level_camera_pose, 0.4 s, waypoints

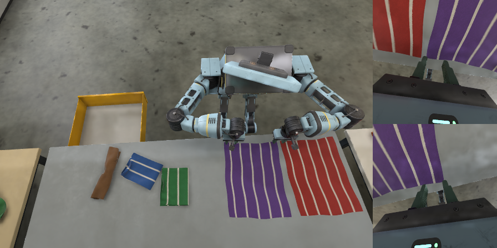R 199 1108 432, 0 100 1, -100 0 3, 38. L 466 1108 433, 1 100 1, -100 1 1, 38. Base. Camera 2000, -4 89 45, 100 5 0
R550777358500600501400500503038 L617777358501600501400501501038 B500500500

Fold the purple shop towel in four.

R550781359500600501400500503041 L616781360501600501400501501041
